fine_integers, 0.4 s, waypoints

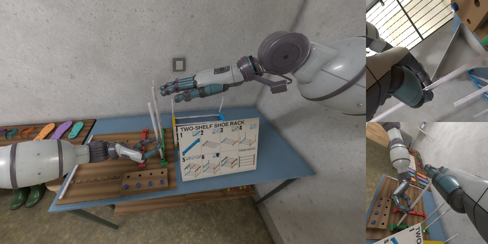R 504 -98 426, 10 26 -96, 32 90 28, 35, tips 73 128 92, 37 177 119, 6 190 126. L 564 72 203, 60 -80 2, 80 60 1, 7, tips 21 -45 152, 29 -72 154, 6 -73 154. Base. Head -7 43. Camera 175 -9 689, 72 -9 -69, -12 -99 0
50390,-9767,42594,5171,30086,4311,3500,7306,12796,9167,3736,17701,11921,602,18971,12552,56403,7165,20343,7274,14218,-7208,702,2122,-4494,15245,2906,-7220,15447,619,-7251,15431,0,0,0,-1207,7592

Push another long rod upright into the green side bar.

51751,-5810,41665,5057,30030,4942,3472,7280,12812,9170,3764,17725,11960,604,18978,12544,56201,7211,20217,7277,14218,-7204,0,2291,-6007,14733,2896,-6128,15066,645,-6645,15163,-4,-4,-3,-1200,7592
